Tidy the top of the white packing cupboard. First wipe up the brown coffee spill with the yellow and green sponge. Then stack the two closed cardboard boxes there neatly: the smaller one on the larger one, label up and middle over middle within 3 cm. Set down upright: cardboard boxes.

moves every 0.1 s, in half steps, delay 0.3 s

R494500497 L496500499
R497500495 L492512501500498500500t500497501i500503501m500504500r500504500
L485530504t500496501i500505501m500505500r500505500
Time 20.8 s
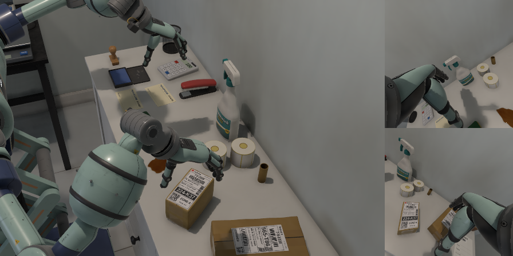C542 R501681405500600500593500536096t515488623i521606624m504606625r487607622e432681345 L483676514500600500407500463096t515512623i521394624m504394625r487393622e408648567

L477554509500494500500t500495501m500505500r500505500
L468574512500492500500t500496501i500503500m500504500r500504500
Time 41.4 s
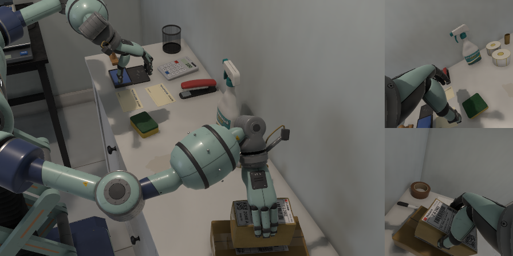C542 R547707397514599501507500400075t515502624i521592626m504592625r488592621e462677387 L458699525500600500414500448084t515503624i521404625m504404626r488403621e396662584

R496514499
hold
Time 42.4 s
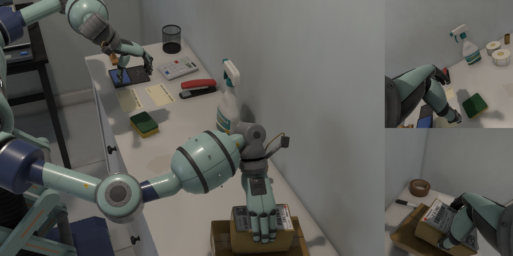C542 R547712397514599501506500400078t515500624i521593625m504593625r487593621e462680388 L458699525500600500414500448084t515503624i521404625m504404626r488403621e396662584

Rt500493500i500506500m500506500r500507500
Rt500490499i500508500m500509500r500509500
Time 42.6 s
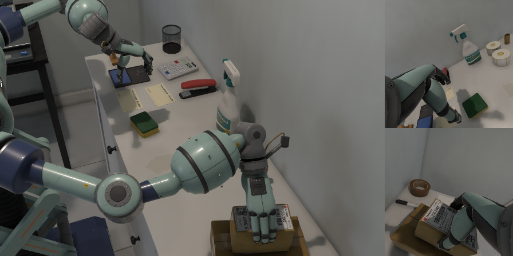C542 R547712397514599501506500400079t515500624i521594625m504594625r488593621e462680388 L458699525500600500414500448084t515503624i521404625m504404626r488403621e396662584

Ri500507499r500508500
Rt500497500i500503500
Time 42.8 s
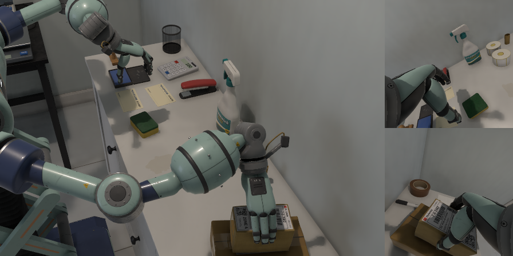C542 R547712397514599501506500400082t515499625i521596625m504595625r487595621e462680388 L458699525500600500414500448084t515503624i521404625m504404626r488403621e396662584

hold
R494496499
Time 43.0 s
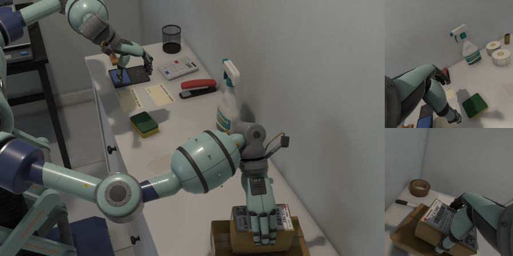C542 R547712397514599501506500400095t515491624i521602625m504601625r487601622e462680388 L458699525500600500414500448084t515503624i521404625m504404626r488403621e396662584

R494478499
R494456497
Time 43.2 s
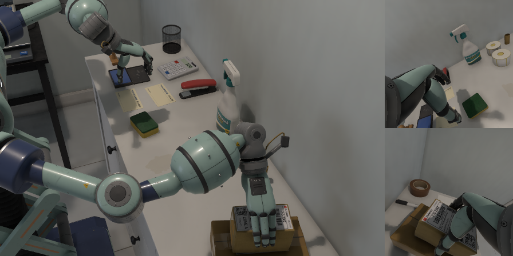C542 R547712397514599501506500400096t515489623i521602625m504603625r487604622e462680388 L458699525500600500414500448084t515503624i521404625m504404626r488403621e396662584

R494436499
R490430499
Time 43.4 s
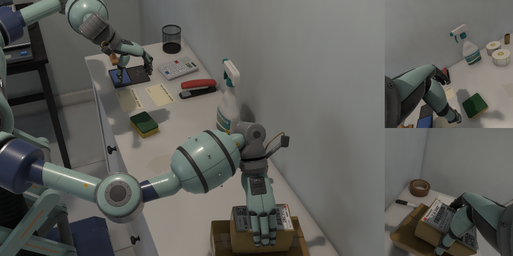C542 R547712397514599501506500400096t515489623i521603625m504603625r487604622e462680388 L458699525500600500414500448084t515503624i521404625m504404626r488403621e396662584

R483432492
R472436484e503450496
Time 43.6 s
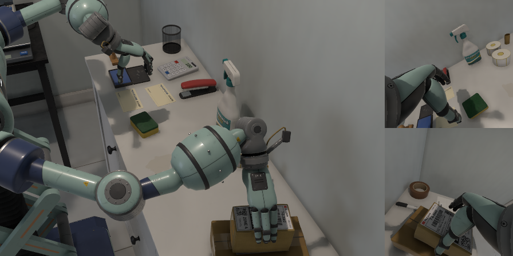C542 R547707397514599501506500400096t515490623i521603625m504603625r487604622e462678388 L459699525500600500414500448084t515503624i521404625m504404626r488403621e396662584

R463438477e493428475 Le503506496
R457436472e486416468
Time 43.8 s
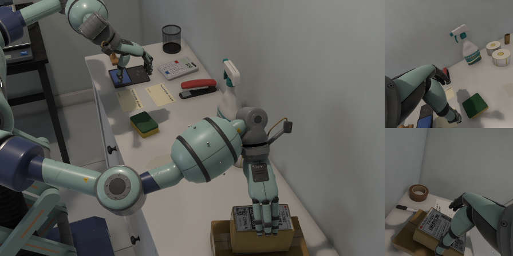C542 R546699397514599501506500400096t515490623i521603625m504603625r487604622e462675388 L458699525500600500414500448084t515503624i521404625m504404626r488403621e396662584

R456442472e484428473
R461452478e488442486
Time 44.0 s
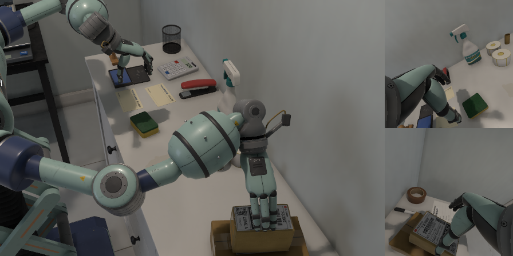C542 R543693395514599500506499400096t515490623i521603625m504603625r487604622e462671386 L459699525500600500414500448084t515503624i521404625m504404626r488403621e396662584

R472468486e497462504
R485484492e506480517
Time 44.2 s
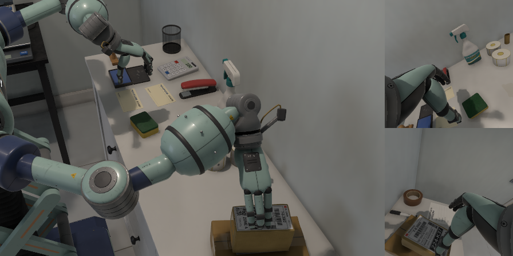C542 R539687392514599500506500400096t515490623i521603625m504603625r487604622e459662379 L458699525500600500414500448084t515503624i521404625m504404626r488403621e396662584

hold
hold
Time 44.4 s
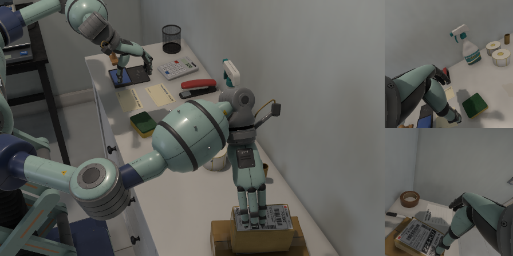C542 R536682390514599501506500400096t515490623i521603625m504603625r487604622e456656374 L458699525500600500414500448084t515503624i521404625m504404626r488403621e396662584

hold
hold
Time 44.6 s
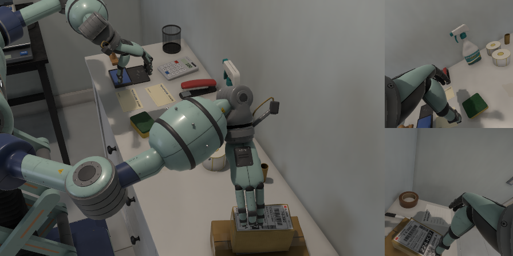C542 R535681390514599501506500400096t515490623i521603625m504603625r487604622e455653373 L458699525500600500414500448084t515503624i521404625m504404626r488403621e396662584

hold
hold
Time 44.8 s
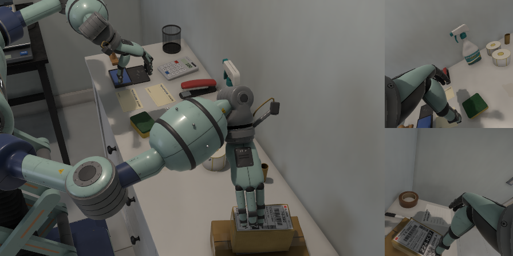C542 R535681390514599501506500400096t515490623i521603625m504603625r487604622e455653373 L459699525500600500414500448084t515503624i521404625m504404626r488403621e396662584

hold
hold
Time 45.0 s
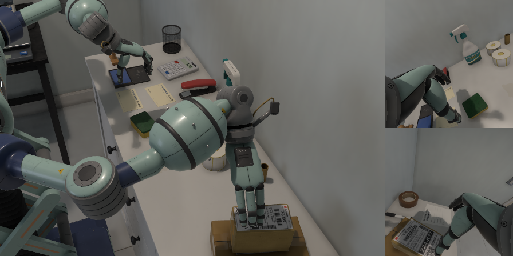C542 R535681390514599501506500400096t515490623i521603625m504603625r487604622e455653373 L458699525500600500414500448084t515503624i521404625m504404626r488403621e396662584

hold
hold
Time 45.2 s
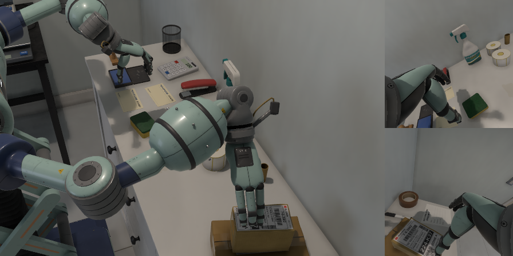C542 R535681390514599501506500400096t515490623i521603625m504603625r487604622e455653373 L458699525500600500414500448084t515503624i521404625m504404626r488403621e396662584

hold
hold
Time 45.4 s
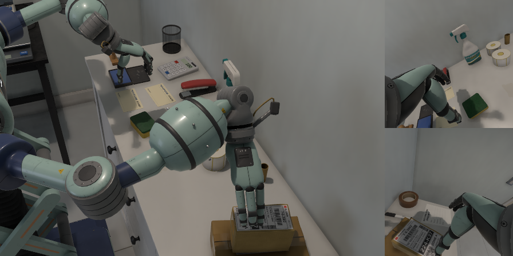C542 R535681390514599501506500400096t515490623i521603625m504603625r487604622e455653373 L458699525500600500414500448084t515503624i521404625m504404626r488403621e396662584

hold
hold
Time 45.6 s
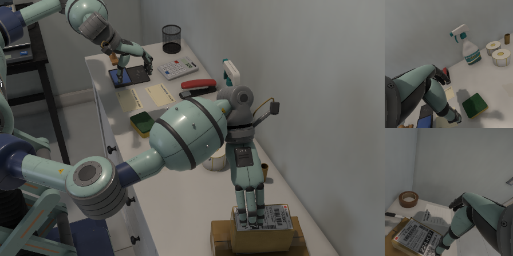C542 R535681390514599501506500400096t515490623i521603625m504603625r487604622e455653373 L458699525500600500414500448084t515503624i521404625m504404626r488403621e396662584

hold
hold
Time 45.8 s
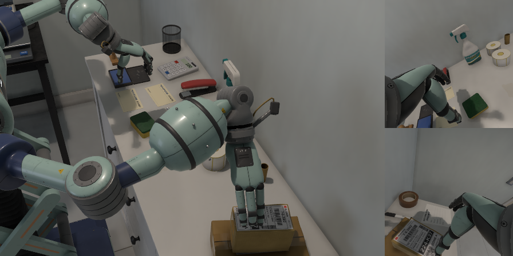C542 R535681390514599501506500400096t515490623i521603625m504603625r487604622e455653373 L458699525500600500414500448084t515503624i521404625m504404626r488403621e396662584

hold
hold
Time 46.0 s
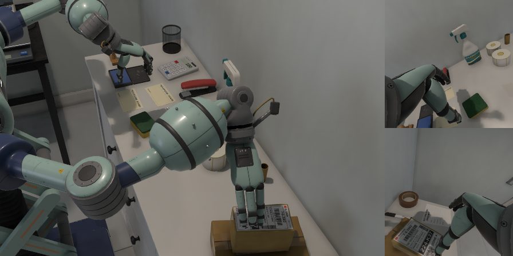C542 R535681390514599501506500400096t515490623i521603625m504603625r487604622e455653373 L458699525500600500414500448084t515503624i521404625m504404626r488403621e396662584

hold
hold
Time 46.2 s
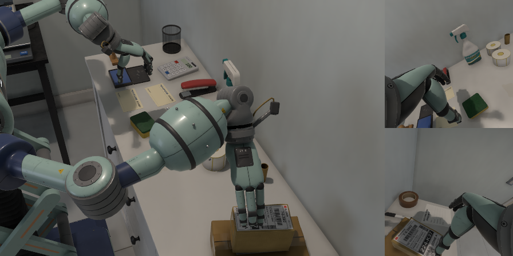C542 R535681390514599501506500400096t515490623i521603625m504603625r487604622e455653373 L458699525500600500414500448084t515503624i521404625m504404626r488403621e396662584

done
